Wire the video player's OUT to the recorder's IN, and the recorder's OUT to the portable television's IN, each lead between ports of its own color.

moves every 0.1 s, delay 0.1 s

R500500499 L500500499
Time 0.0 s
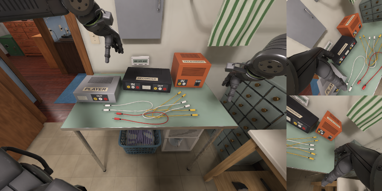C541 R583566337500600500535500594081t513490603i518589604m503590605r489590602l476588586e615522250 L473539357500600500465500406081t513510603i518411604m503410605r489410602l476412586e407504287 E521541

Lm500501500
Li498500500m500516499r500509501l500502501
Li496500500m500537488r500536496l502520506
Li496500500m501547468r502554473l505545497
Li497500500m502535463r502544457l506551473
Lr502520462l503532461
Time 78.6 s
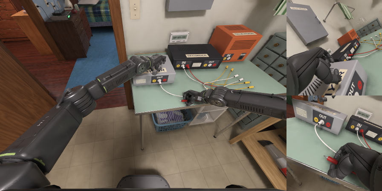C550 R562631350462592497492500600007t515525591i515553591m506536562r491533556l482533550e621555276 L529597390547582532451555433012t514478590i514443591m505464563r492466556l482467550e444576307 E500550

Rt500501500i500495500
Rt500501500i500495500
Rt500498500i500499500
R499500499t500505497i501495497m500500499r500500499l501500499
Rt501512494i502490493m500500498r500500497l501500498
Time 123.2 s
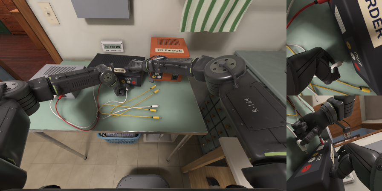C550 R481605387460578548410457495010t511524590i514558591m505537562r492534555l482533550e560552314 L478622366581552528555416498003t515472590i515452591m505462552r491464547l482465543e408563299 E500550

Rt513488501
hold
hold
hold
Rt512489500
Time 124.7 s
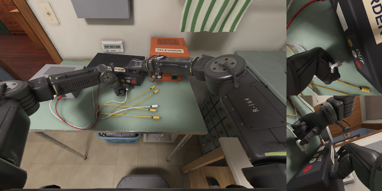C550 R481604387460578548410457495014t513520589i514558591m505537562r492534555l482533550e560552314 L478622366581552528555416498003t515472590i515452591m505462552r491464547l482465543e408563299 E500550

R500493494
R500485493
R500481493t506495500
R500483494t500499500
Rt494506500
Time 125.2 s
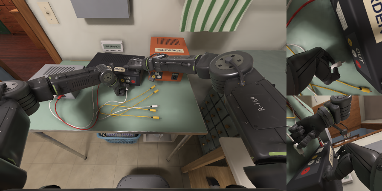C550 R481601385460578547410456496021t523513590i514558591m505537562r492534555l482533550e563548313 L478622366581552528555416498003t514473590i515452591m505462552r491464547l482465543e407563298 E500550

Rt493508500
Rt494507500
Rt497504500
Rt499502501
hold
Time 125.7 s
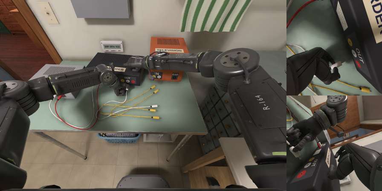C550 R481598384459578547411455496013t515521590i514558591m505537562r492534555l482533550e564547313 L478622366581552528555416498003t514473590i515452591m505462552r491464547l482465543e407563298 E500550

hold
L499501498
hold
hold
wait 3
R499502506 L499490498
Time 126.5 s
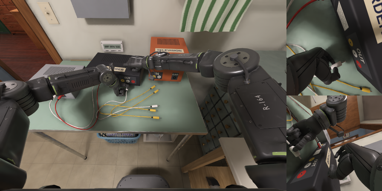C550 R481598384459578547411455496013t515522591i514558591m505537562r492534555l482533550e564547313 L478622365581552528555416498003t514473590i515452591m505462552r491464547l482465543e407563298 E500550

R497505512500501500500 L498483498500501500500e496490499
R496513516 L494489501499504500500e497492499
R496521514501502500500 L491502505498507500500
R497523510 L493510510
R499520506 L497511514499504500500
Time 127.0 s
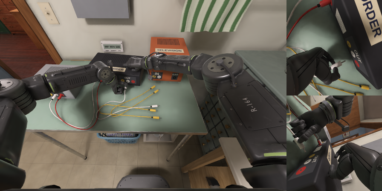C550 R480603389459578548411455497013t515522591i514558591m505537562r492534555l482533550e558551314 L476620366582553524555416497003t514473590i515452591m505462552r491464547l482465543e406561298 E500550

R499513502 L500507511
R500511501500500500500
Rt502497500
Rt504496501
Rt505495501
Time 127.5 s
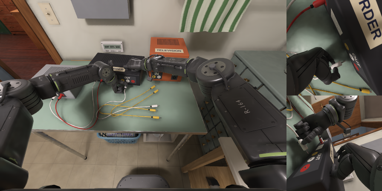C550 R479605391461578549410456498009t511525589i514558591m505537562r492534555l482533550e555554314 L475622370582553521555416496003t514473590i515452591m505462552r491464547l482465543e409563300 E500550

Rt506494502
Rt506493502
Rt507492503
Rt508491503 L501501501
Rt509491503
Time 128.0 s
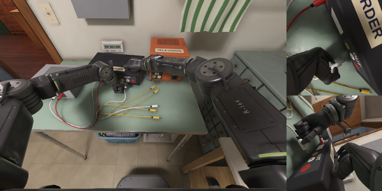C550 R479605391461578549410457497010t511525589i514558591m505537562r492534555l482533550e554554314 L475622370582553521555416496003t514473590i515452591m505462552r491464547l482465543e409563300 E500550

Rt510490502 L501501501
Rt511490502
hold
Rt512489502
Rt513488502
hold
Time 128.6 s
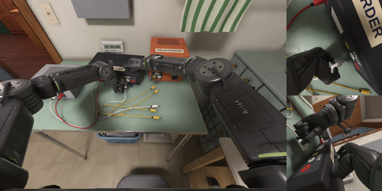C550 R479605391461578549410457497010t511524590i514558591m505537562r492534555l482533550e554554314 L476622370582553521555416496003t514473590i515452591m505462552r491464547l482465543e410563300 E500550

Rt513488501
hold
Rt513489500
Rt512489500
R502509498t512490499
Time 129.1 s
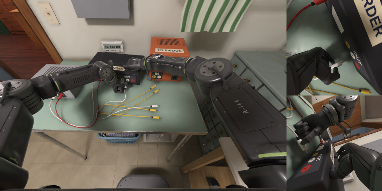C550 R479605391461578549410457497012t511522590i514558591m505537562r492534555l482533550e554554314 L476622370582553521555416496003t514473590i515452591m505462552r491464547l482465543e410563300 E500550

hold
hold
hold
Rt511492500
hold
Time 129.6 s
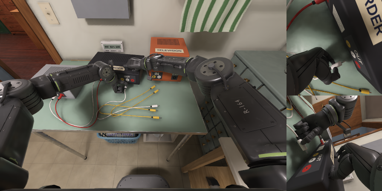C550 R479605391461578549410457497014t512521589i514558591m505537562r492534555l482533550e554554314 L475622370582553521555416496003t514473590i515452591m505462552r491464547l482465543e410563300 E500550

hold
Rt511492500
Rt510492500
R501506497
R501498495
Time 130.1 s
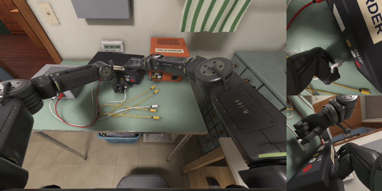C550 R479605391461578549410457497013t512521588i514558591m505537562r492534555l482533550e554554314 L476622370582553521555416496003t514473590i515452591m505462552r491464547l482465543e410563300 E500550

R500489494
R500482493t508493500
R499481493
R500486495t497503501
Rt495506501 L500500499
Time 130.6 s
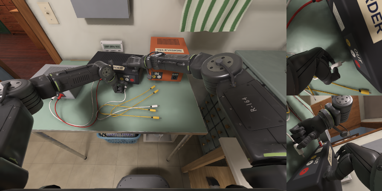C550 R479600389460578548410456497021t521514589i514558591m505537562r492534555l482533550e558550313 L475622370582553521555416496003t514473590i515452591m505462552r491464547l482465543e409563299 E500550

Rt495507501
Rt496505500
hold
hold
hold
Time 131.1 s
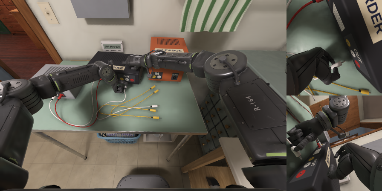C550 R479598388460578548411455497013t515522590i514558591m505537562r492534555l482533550e558549314 L475622370582553521555416496003t514473590i515452591m505462552r491464547l482465543e410563300 E500550

L500501498
hold
hold
L500500498
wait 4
R499502505 L500491498
R498505510500501500500 L499485498
R497513513 L496492500500502500500
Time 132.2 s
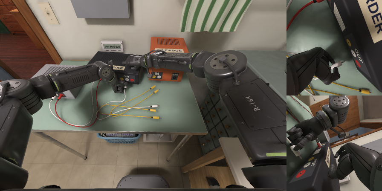C550 R479598389460578548411455497013t515522590i514558591m505537562r492534555l482533550e558549314 L475621370582553521555416496003t514473590i515452591m505462552r491464547l482465543e409562299 E500550

R497521513 L493505504499503500500
R498523509500501500500 L494512510
R499520505 L497511513
L500507510500501500500
R500510500 Lt501493498
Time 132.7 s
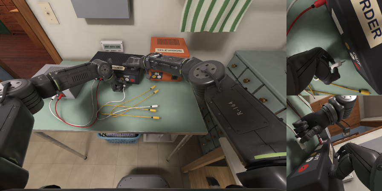C550 R478604394460578549411455498012t513523590i514558591m505537562r492534555l482533550e550556313 L473621372583553519554416495003t514473590i515452591m505462552r491464547l482465543e410563300 E500550

Rt503497501
Rt504496502
Rt505495502
Rt506494502
Rt507493502
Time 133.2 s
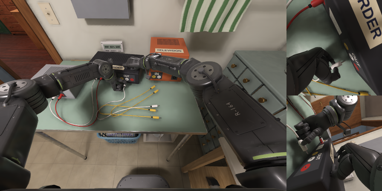C550 R478605394461578549410456499009t511525589i514558591m505537562r492534555l482533550e548557314 L473622374583553518554416495003t515473591i515452591m505462552r491464547l482465543e412564301 E500550

Rt507492503
Rt508492503 L500501501
Rt509491502
Rt510491502
Rt511490502 L501500500
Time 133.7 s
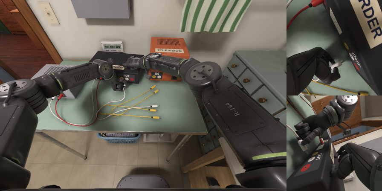C550 R478605394461578549410457498010t511525590i514558591m505537562r492534555l482533550e548557313 L473622374583553518554416495003t515473591i515452591m505462552r491464547l482465543e412564301 E500550

Rt511489502
R501508498t512489502
hold
Rt513489501
Rt513488501
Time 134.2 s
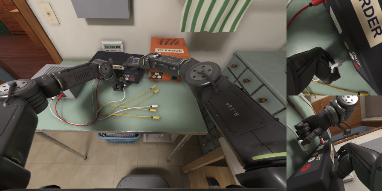C550 R478605394461578549410457498011t511524590i514558591m505537562r492534555l482533550e548557313 L474622374583553518554416495003t515473591i515452591m505462552r491464547l482465543e412564301 E500550

hold
Rt513489500
Rt512489499
Rt512490499
hold
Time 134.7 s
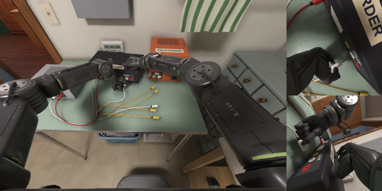C550 R478605394462578549410457498012t512522589i514558591m505537562r492534555l482533550e548557314 L474622374583553518554416495003t515473591i515452591m505462552r491464547l482465543e412564301 E500550

hold
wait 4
Rt510491500
hold
R500503497
R500495495
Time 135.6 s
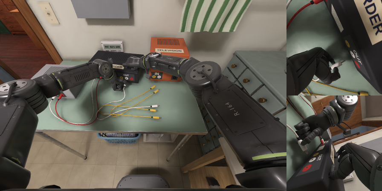C550 R478605394462578549410457498013t512521589i514558591m505537562r492534555l482533550e548557314 L474622374583553518554416495003t515473591i515452591m505462552r491464547l482465543e412564301 E500550

R500487493
R500481492t507495500
R499481493
Rt496504500
Rt494507500
